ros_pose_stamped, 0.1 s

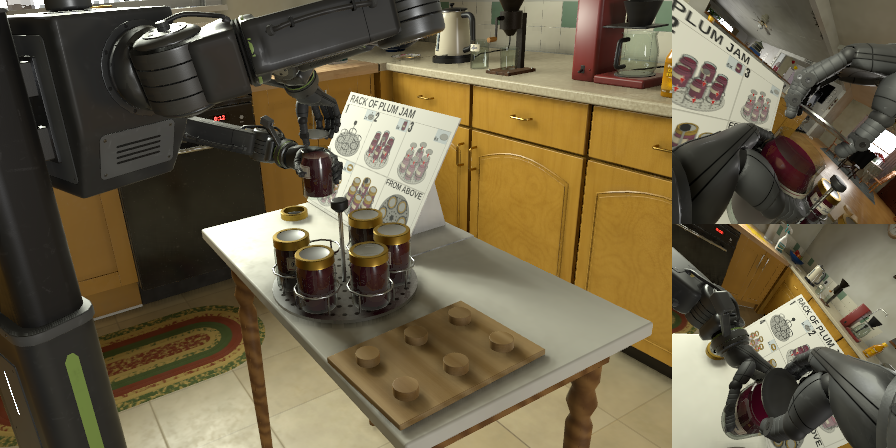R 466 -55 243, 0 0 -100, 97 25 0, 51, tips 13 8 104, 18 71 105, 3 72 105, -11 66 102, -23 67 91. L 460 -66 176, -63 -76 -18, -77 64 -1, 54, tips 12 -4 104, 17 -70 105, 3 -71 105, -11 -73 102, -24 -75 91. Base. Camera -354 -848 532, 68 62 -39, 65 -75 -7
right_pose: {position: {x: 0.4661, y: -0.0550, z: 0.2430}, orientation: {x: 0.612, y: 0.791, z: 0.001, w: 0.001}}
right_gripper: {position: 0.0513}
right_thumb: {thumb_x: 0.0129, thumb_y: 0.0078, thumb_z: 0.1043}
right_index: {index_x: 0.0179, index_y: 0.0714, index_z: 0.1051}
right_middle: {middle_x: 0.0032, middle_y: 0.0721, middle_z: 0.1055}
right_ring: {ring_x: -0.0106, ring_y: 0.0661, ring_z: 0.1021}
right_little: {little_x: -0.0233, little_y: 0.0673, little_z: 0.0914}
left_pose: {position: {x: 0.4604, y: -0.0662, z: 0.1757}, orientation: {x: 0.321, y: -0.699, z: 0.275, w: 0.577}}
left_gripper: {position: 0.0537}
left_thumb: {thumb_x: 0.0124, thumb_y: -0.0038, thumb_z: 0.1040}
left_index: {index_x: 0.0174, index_y: -0.0696, index_z: 0.1048}
left_middle: {middle_x: 0.0029, middle_y: -0.0706, middle_z: 0.1052}
left_ring: {ring_x: -0.0110, ring_y: -0.0731, ring_z: 0.1021}
left_little: {little_x: -0.0239, little_y: -0.0748, little_z: 0.0913}
base: {forward: 0.0000, left: 0.0000, turn_left: 0.000}

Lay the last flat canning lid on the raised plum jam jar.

right_pose: {position: {x: 0.4660, y: -0.0556, z: 0.2333}, orientation: {x: 0.612, y: 0.791, z: 0.001, w: 0.000}}
right_gripper: {position: 0.0368}
right_thumb: {thumb_x: 0.0126, thumb_y: 0.0110, thumb_z: 0.1044}
right_index: {index_x: 0.0177, index_y: 0.0685, index_z: 0.1052}
right_middle: {middle_x: 0.0032, middle_y: 0.0719, middle_z: 0.1054}
right_ring: {ring_x: -0.0107, ring_y: 0.0659, ring_z: 0.1021}
left_pose: {position: {x: 0.4600, y: -0.0660, z: 0.1765}, orientation: {x: 0.321, y: -0.700, z: 0.275, w: 0.576}}
left_gripper: {position: 0.0391}
left_thumb: {thumb_x: 0.0140, thumb_y: -0.0470, thumb_z: 0.0943}
left_index: {index_x: 0.0166, index_y: -0.0433, index_z: 0.0989}
left_middle: {middle_x: 0.0033, middle_y: -0.0560, middle_z: 0.1021}
left_ring: {ring_x: -0.0098, ring_y: -0.0650, ring_z: 0.1019}
left_little: {little_x: -0.0229, little_y: -0.0699, little_z: 0.0922}
base: {forward: 0.0000, left: 0.0001, turn_left: 0.000}
